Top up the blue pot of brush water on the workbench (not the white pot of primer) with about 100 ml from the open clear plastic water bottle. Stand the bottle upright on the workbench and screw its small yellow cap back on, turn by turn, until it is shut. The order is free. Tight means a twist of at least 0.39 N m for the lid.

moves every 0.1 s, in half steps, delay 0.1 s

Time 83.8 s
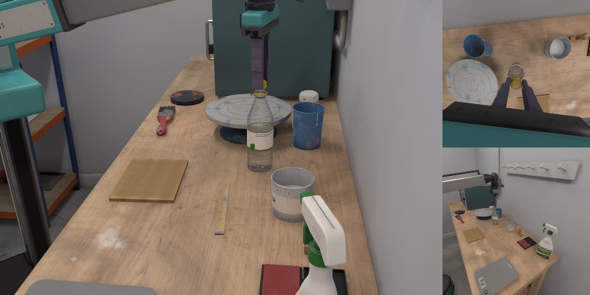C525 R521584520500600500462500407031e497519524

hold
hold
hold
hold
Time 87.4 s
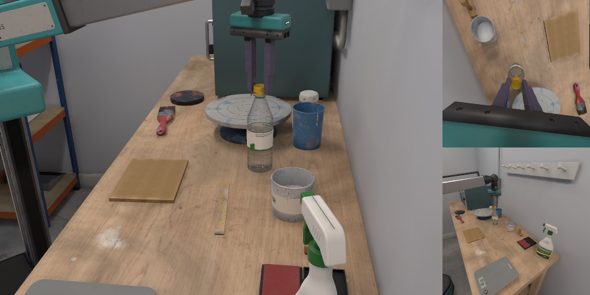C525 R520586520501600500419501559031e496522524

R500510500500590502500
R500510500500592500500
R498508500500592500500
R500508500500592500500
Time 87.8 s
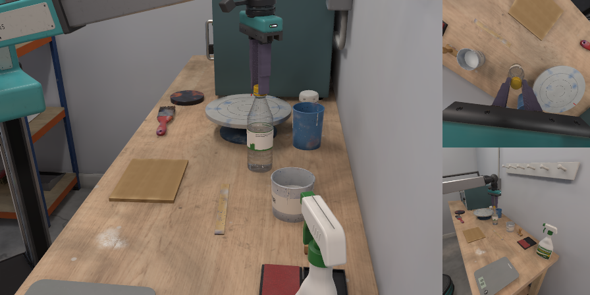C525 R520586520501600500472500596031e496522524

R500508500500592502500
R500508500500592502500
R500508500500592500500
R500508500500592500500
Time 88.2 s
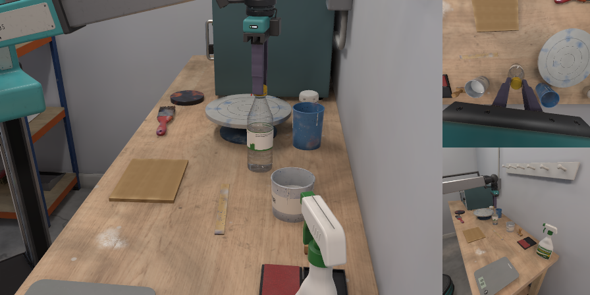C525 R520587520500600500529500596031e496522524

R500508500500592500500
R502508500500592502500
R502508500500592502500
R500506500500590500500
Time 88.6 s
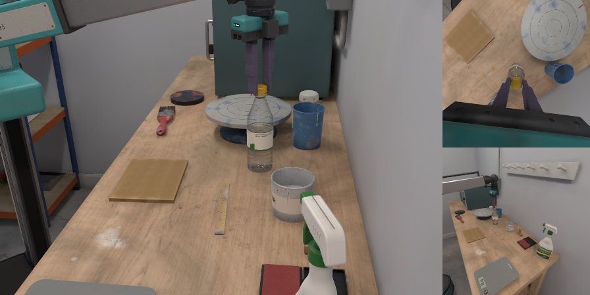C525 R521587520500600500586500551031e496522525

R500506500500590500500
R500504500500568500500
R500502500500534500510
R500500500
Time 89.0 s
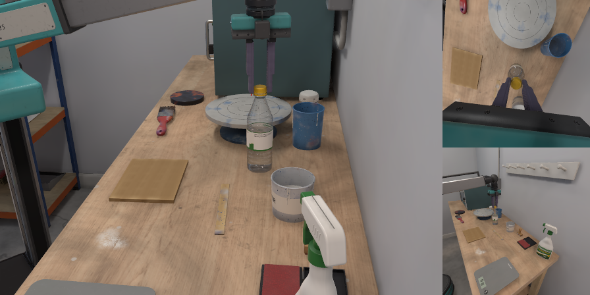C525 R520587520500600500600500500031e496522525

R502500500500502500500
hold
hold
R500490500
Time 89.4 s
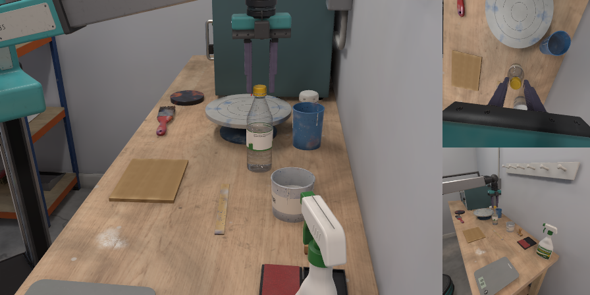C525 R521587520500600500600500498041e497522525

R500474498500500500480
R500474498
hold
R500498500
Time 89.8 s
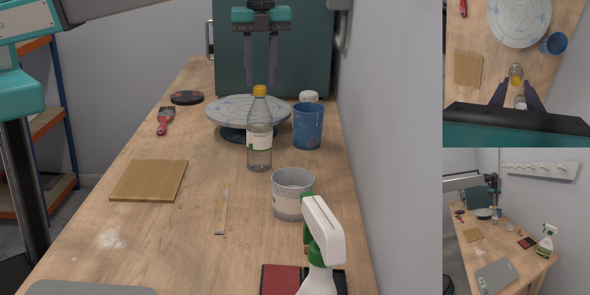C525 R520583520500600500600500498041e497518524

R500500500
hold
hold
R500504500
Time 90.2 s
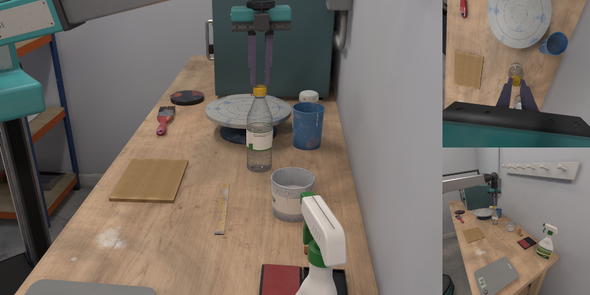C525 R520583520500600500600500498021e497518524

R500508500
R500514500
R500520500
R500524500
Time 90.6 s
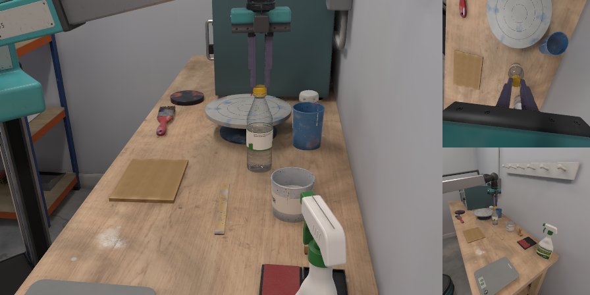C525 R520584520500600500600500498021e496519524

hold
hold
hold
hold
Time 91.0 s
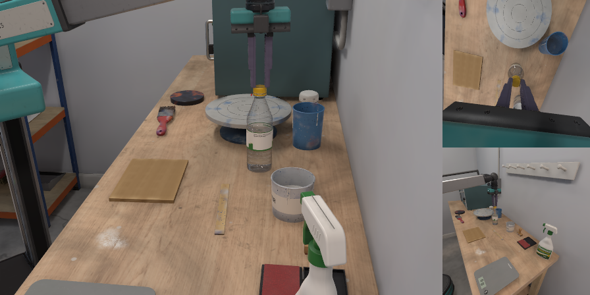C525 R520584520501600500600499498021e496519524

R500534500
R500542500500506502500
R504504499500500500500
hold
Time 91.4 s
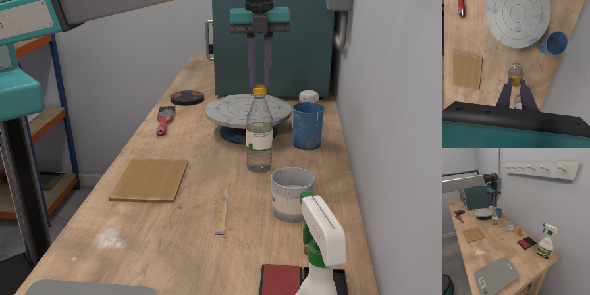C525 R520584520501600500600499496021e496520524

hold
hold
hold
hold
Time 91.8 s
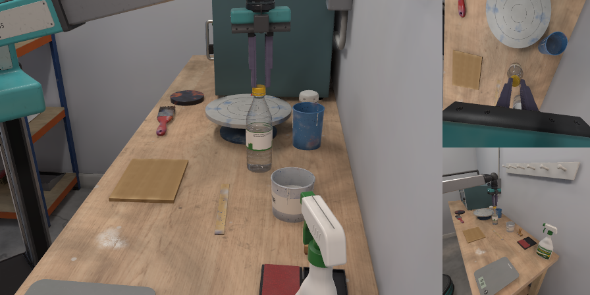C525 R521584520501600500600499498021e496519524

hold
R500498500
R500494500
R500492500
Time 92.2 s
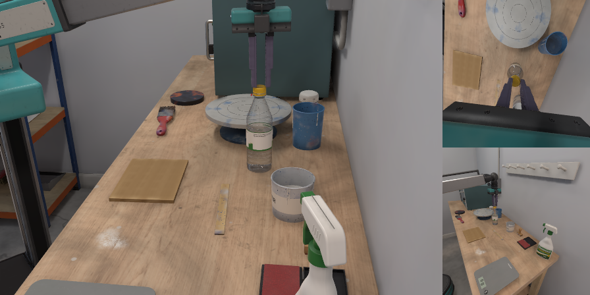C525 R521583520501600500600499498021e496519525

hold
hold
hold
hold
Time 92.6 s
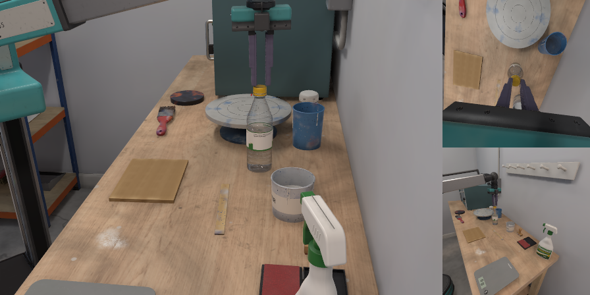C525 R521582520501600500600499498021e496518525

R498502500500500502500
R496504501
R496510501500500502500
R498514500
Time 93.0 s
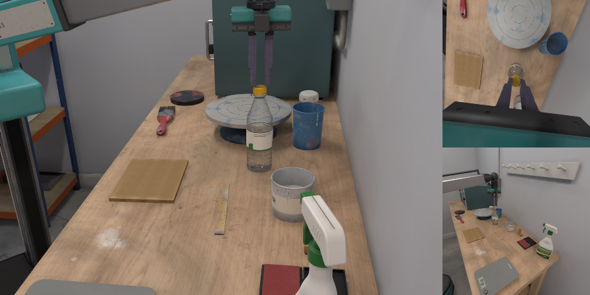C525 R520583520500600500600500498021e497518525

R502518500
R502524500500502502500
R502530500500516502500
R502534500500530502500
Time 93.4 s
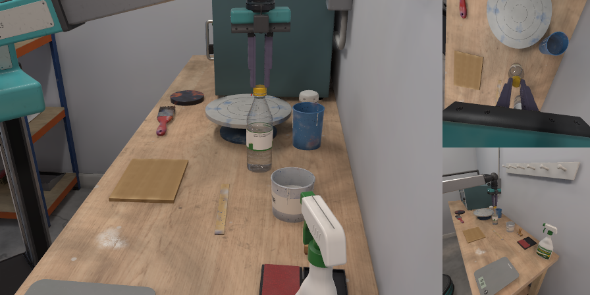C525 R520584520500600500600500497021e497519524

R502536500500538502500
R504538499500540502500
R506504499500498500500
hold
